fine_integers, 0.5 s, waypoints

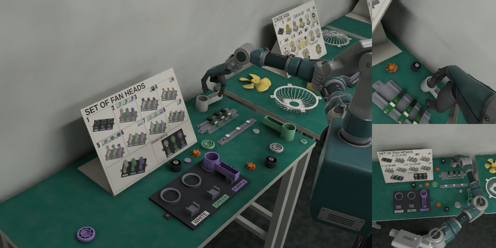R 562 -573 109, 0 3 -100, 98 -17 0, 46, tips 15 16 124, 24 77 125, 7 77 125, -10 40 66, -21 39 59. Base. Camera 164 956 1035, 26 -78 -57, -93 -36 7
56245,-57307,10933,-23877,-20050,-369,4626,1464,1592,12404,2366,7730,12529,674,7705,12486,-1010,4036,6584,-2106,3939,5948,0,0,0

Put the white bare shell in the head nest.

59100,-63462,8726,-26371,-16992,-238,4643,1476,1639,12429,2361,7745,12497,672,7711,12482,-1013,4035,6584,-2135,3948,5887,5,16,0
